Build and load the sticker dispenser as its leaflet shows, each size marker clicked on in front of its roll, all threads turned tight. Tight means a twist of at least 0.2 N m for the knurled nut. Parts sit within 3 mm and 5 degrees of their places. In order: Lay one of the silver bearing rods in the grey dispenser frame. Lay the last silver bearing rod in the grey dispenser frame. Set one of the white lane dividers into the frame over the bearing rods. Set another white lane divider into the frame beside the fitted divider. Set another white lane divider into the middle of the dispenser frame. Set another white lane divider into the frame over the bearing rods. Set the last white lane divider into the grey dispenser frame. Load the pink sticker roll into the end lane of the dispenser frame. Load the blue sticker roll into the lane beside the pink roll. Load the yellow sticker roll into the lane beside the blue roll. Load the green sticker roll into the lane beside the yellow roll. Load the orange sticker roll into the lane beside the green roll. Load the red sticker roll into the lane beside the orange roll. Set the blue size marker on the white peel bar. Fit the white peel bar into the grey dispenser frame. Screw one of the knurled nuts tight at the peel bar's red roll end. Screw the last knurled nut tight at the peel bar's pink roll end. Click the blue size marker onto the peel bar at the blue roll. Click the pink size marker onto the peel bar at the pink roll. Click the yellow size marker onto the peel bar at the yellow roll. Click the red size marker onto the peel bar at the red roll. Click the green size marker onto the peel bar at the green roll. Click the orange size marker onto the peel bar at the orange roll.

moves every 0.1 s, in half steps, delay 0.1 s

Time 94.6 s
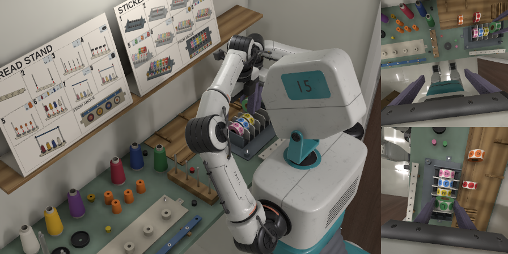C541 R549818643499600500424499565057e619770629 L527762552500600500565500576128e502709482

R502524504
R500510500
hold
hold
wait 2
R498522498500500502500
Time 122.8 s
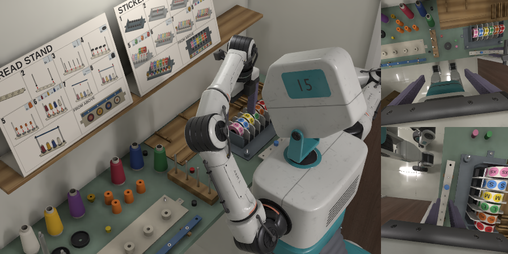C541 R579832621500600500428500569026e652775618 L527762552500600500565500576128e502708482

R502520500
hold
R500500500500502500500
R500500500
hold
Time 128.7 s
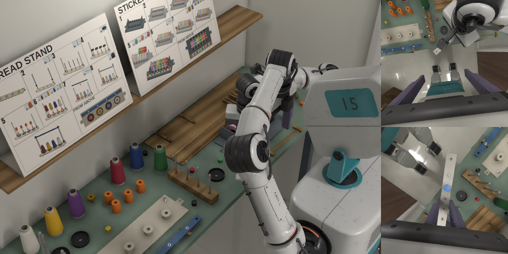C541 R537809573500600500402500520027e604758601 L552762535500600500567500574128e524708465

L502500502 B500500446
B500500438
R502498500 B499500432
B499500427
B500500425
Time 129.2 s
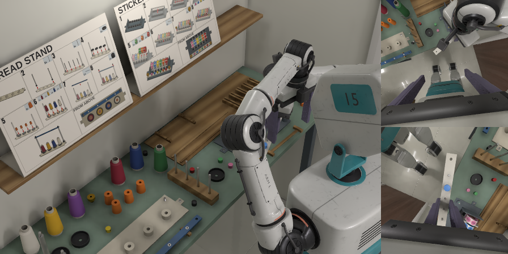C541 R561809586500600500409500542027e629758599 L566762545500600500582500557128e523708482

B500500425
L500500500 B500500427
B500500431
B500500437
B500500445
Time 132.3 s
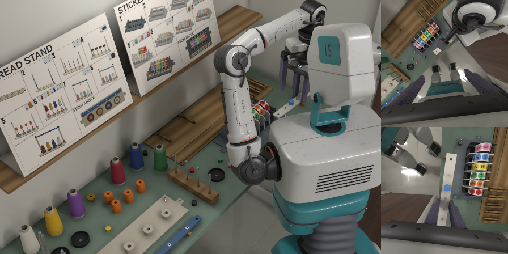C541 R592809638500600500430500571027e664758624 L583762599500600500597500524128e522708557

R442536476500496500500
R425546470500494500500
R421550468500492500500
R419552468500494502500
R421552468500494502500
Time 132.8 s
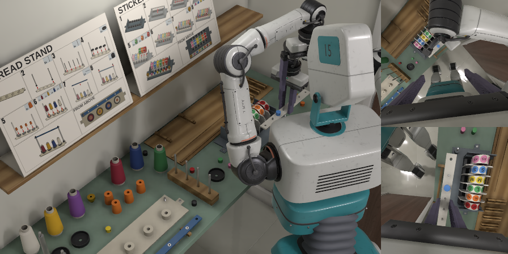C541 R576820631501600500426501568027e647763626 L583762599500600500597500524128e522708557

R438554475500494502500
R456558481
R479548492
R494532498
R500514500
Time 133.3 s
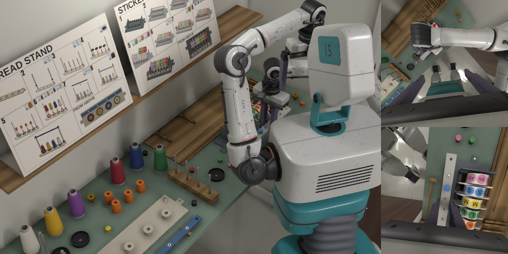C541 R563833626500600500424500565027e638769626 L583762599500600500597500524128e522708557

hold
R500500500
hold
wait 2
R500512500
R500526498
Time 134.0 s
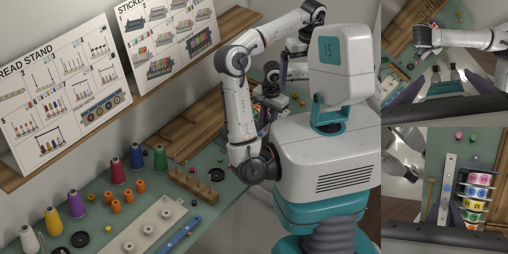C541 R563835626500600500424500565027e638770626 L583762599500600500597500524128e522708557

R500530498
R500524500
R500512500
hold
hold
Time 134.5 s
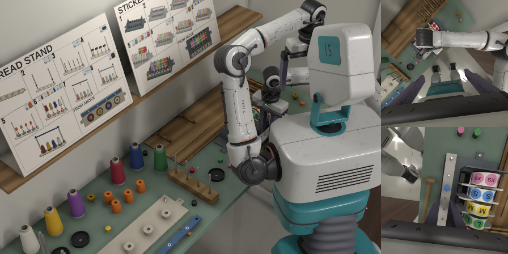C541 R563841626500600500424500565027e638773627 L583762599500600500597500524128e522708557

R500502500500500500510
R500502500500500500509
hold
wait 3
R500482500
R500450500
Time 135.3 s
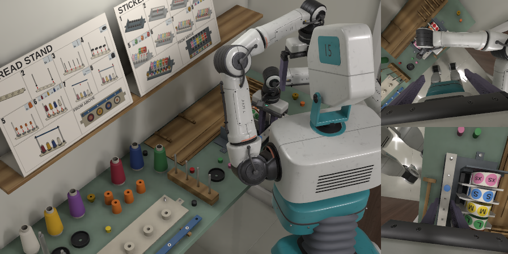C541 R563841626500600500424500565036e638773627 L583762599500600500597500524128e522708557

R507426512500496500500
R521422533500486498500
R534440558500476498500
R546468579500470500500
R555488588500468500500
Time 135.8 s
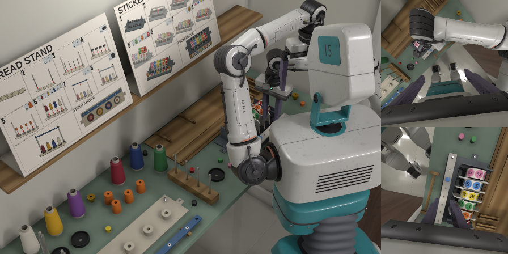C541 R567825633500600500418500557036e641765626 L583762599500600500597500524128e522708557

R557496590500468500500
R557500592500466500500
R557502592502466500500
R555502592502466500500
R555500590502466500500
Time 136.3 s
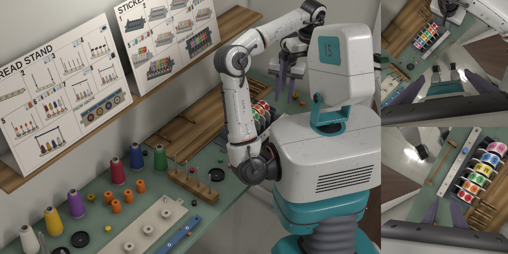C541 R582823658500600499405500530036e650766627 L583762599500600500597500524128e522708557

R555504590502466500500
R555514590502464500500
R546530577502468498500
R532550556502476498500
R519556533502486500500
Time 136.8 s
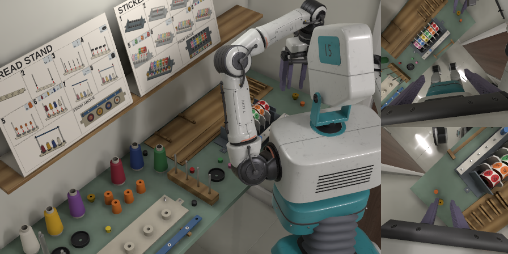C541 R598828683500600499400500497036e647769627 L583762599500600500597500524128e522708557

R507544515502494500500
R500526504
R498510500
R500504500
hold
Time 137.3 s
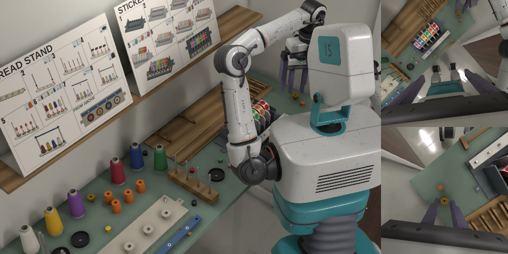C541 R600836686500600500400500492036e646773627 L583762599500600500597500524128e522708557

hold
hold
R498526500
R500548500
R500540500
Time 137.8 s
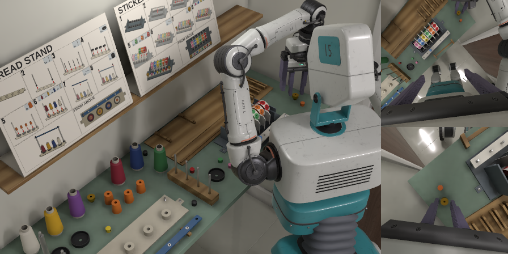C541 R599842686500600500400500492036e647775627 L583762599500600500597500524128e522708557

hold
hold
hold
R500500500500500500464
hold
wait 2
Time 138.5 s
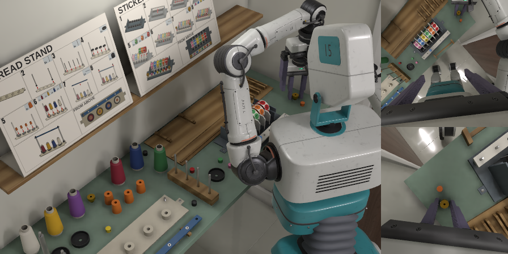C541 R599843686500600500400500492036e647776628 L583762599500600500597500524128e522708557

hold
hold
R500494500500498500500
R495468490500494500500
R488442475500490500500
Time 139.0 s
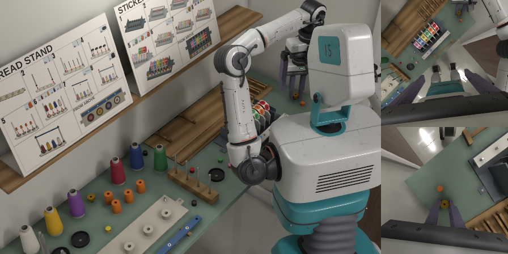C541 R599842686500600500400500491025e647776627 L583762599500600500597500524128e522708557

R478444450500480500500
R468462428500470500500
R466472420498466500500
R464474419498466500500
R464474417498464500500
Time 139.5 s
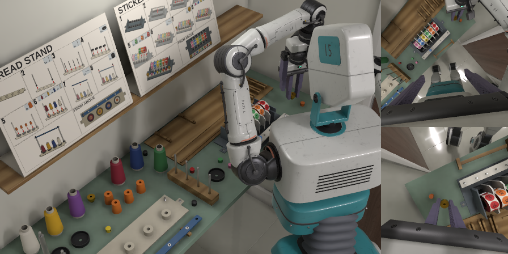C541 R592830669500600501405500468025e654770627 L583762599500600500597500524128e522708557

R464478419498466500500
R469496432498472500500
R476516448498478500500
R488526469498486500500e502504500
R495524490e502504500
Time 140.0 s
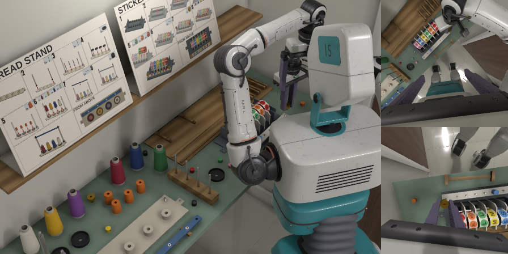C541 R584830651500600500418500443025e655769627 L583762599500600500597500524128e522708557

R500514500
hold
hold
R500500500
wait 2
R500506500
R500514500
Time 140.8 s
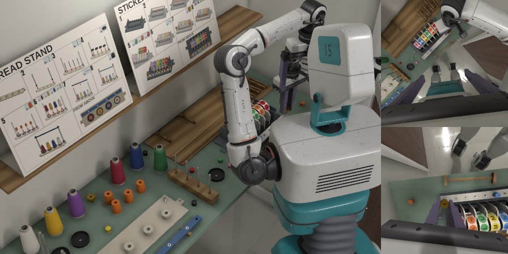C541 R584832651500600500418500443025e655770627 L583762599500600500597500524128e522708557

R502518500
R502514500
R500508500
hold
hold
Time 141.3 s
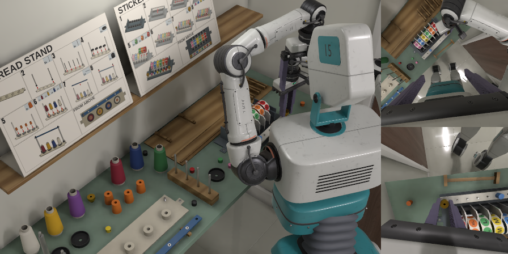C541 R584835651500600500418500443025e655772627 L583762599500600500597500524128e522708557

L500488500
L500478500
L500484500
hold
hold
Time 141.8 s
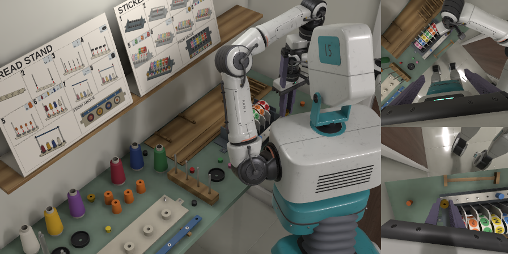C541 R584835651500600500418500443025e655772627 L583759599500600500597500524128e523708557

R500502500500546500500
R500502500500592500500
R500502500500608500500
R500502500500608500500
R500502500500608500500
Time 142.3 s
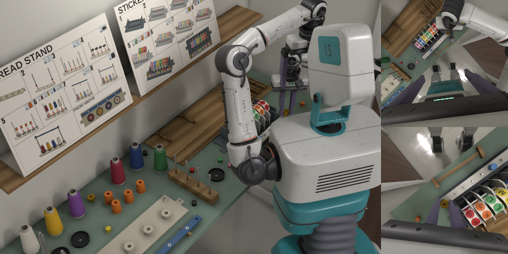C541 R584835651500600500400500504025e655772627 L583759599500600500597500524128e523708557

R500502500500608500500
R500502500500610500500
R500502500500610500500
R500502500500610500500
R498502500500610500500
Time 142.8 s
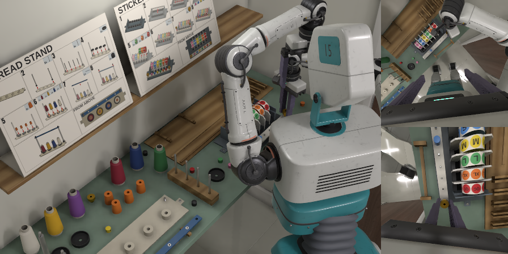C541 R584835651500600500452500588025e655772627 L583759599500600500597500524128e523708557

R498502500500608500500e496494500
R498502500500608500500
R498502500500610500500
R498502500500610500500 L500500500
R500502500500608500500
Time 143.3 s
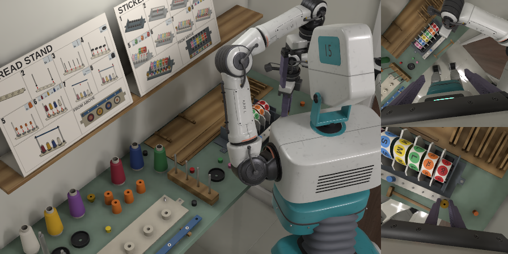C541 R584835651500600500559500581025e655771627 L583759599500600500597500524128e523708557

R500502502500608500500
R500502502500610500500
R500502502500610500500e498492500
R500502502500610500500
R500502502500610500500
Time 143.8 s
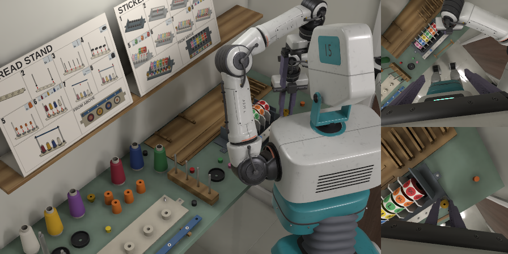C541 R584836651500600500600500502025e655770627 L583759598500600500597500524128e523708557

R500502502500610500500
R500502502500610500500
R500502502500608500500
R500502502500608500500
R500502502500610500500
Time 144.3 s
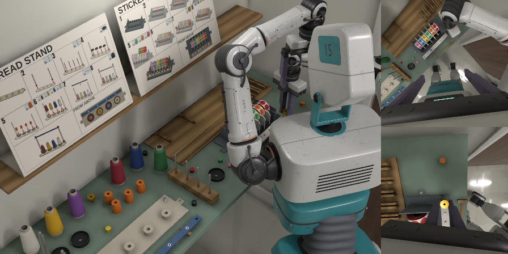C541 R584836651500600500544500410025e655769627 L583759598500600500597500524128e523708557

R500502500500602500500e502488498
R500502502500564500500
hold
R500502502500504500500
hold
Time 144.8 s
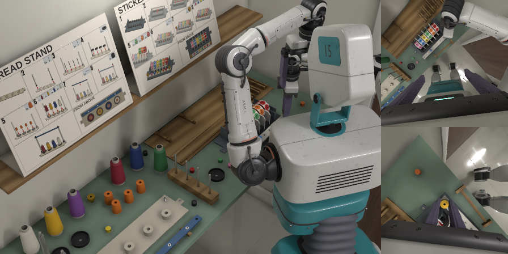C541 R584836651500600500497500400025e655767627 L583759598500600500597500524128e523708557

hold
R500502502500500500510
hold
hold
R500502502500498500500
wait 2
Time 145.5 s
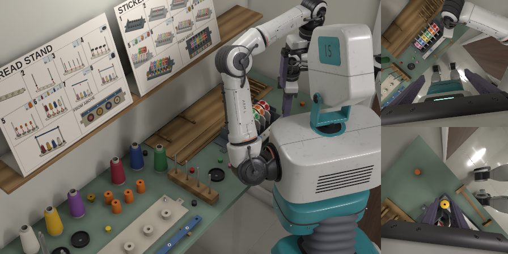C541 R584836651500600500496500400035e655767627 L583759599500600500597500524128e523708557

R500498498500492500500
R500500498500456500500
R500500500500418500500
R500500500500400500500
R500500500500398500500
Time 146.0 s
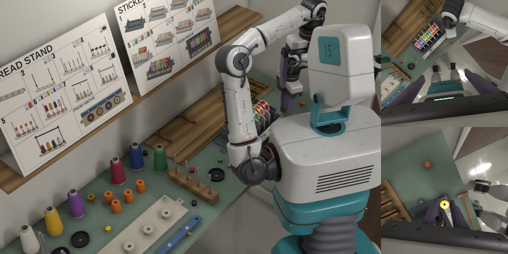C541 R584836651500600500537500407035e655768627 L583759599500600500597500524128e523708557

R500500500500398500500
R498500500500396500500
R498500500500396500500
R500500500500396500500
R500500500500396502500
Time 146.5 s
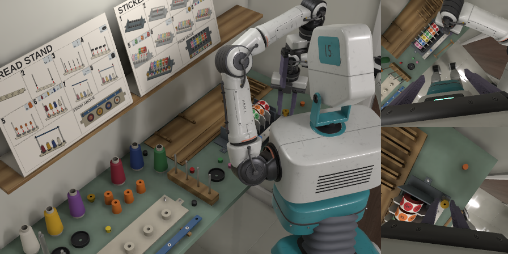C541 R584836651500600500598500479035e655769627 L583759599500600500597500524128e523708557

R500500500500398502500
R500500500500398500500
R500500500500396500500
R500500500500396500500
R502500500500396500500
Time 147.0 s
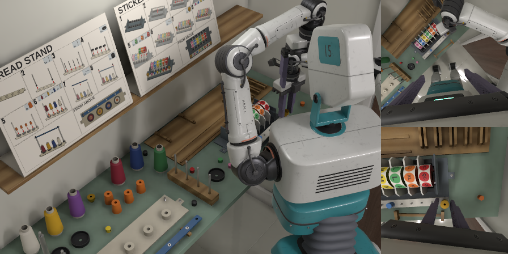C541 R584836651500600500565500576035e655771627 L583759599500600500597500524128e523708557

R500500500500396500500
R500500500500398500500
R500500500500398500500
R500500500500396500500e500498500
R500500500500396500500
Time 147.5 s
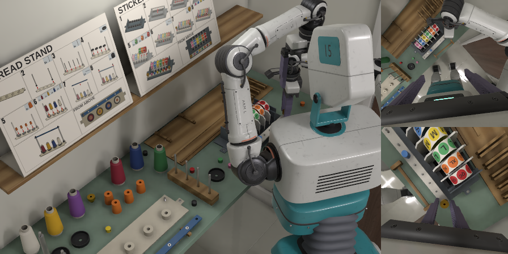C541 R584836651500600500474500597035e655771627 L583759599500600500597500524128e523708557

R500500500500396500500
R500500500500398500500
R500500500500398500500
R500500500500396500500
R500500500500396500500
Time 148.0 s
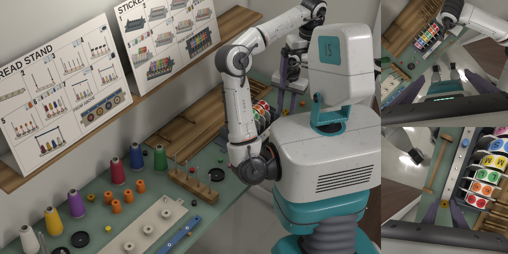C541 R584836651500600500409500542035e655772627 L583759599500600500597500524128e523708557

R500500500500396500500
R500500500500396500500
R500500500500398500500
R500500500500398500500
R500500500500396500500
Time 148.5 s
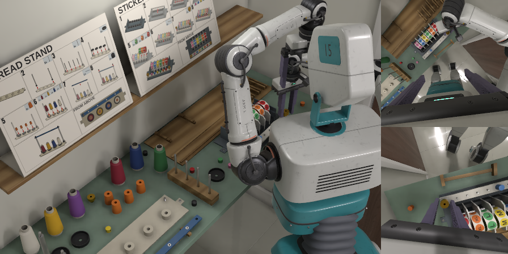C541 R584836651500600500414500448035e656773627 L583759599500600500597500524128e523708557

R500500500500404500500
R500500500500440498500
R500500500500478498500
hold
hold
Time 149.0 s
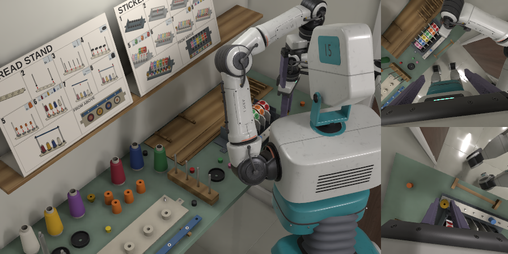C541 R584836651500600500456500410035e655773627 L583759599500600500597500524128e523708557

R500500500500502500464
hold
hold
hold
hold
hold
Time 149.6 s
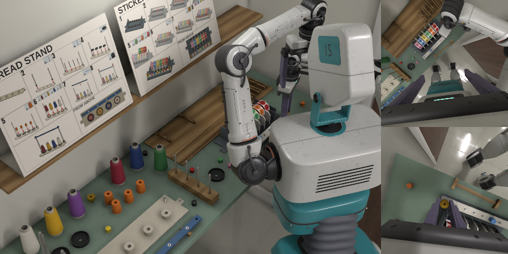C541 R584836651500600500455500411026e655773627 L583759599500600500597500524128e523708557

R500500500500506500500
R500500500500542500500
R500500500500582500500
R500500500500600500500e500494500
R500500500500604500500
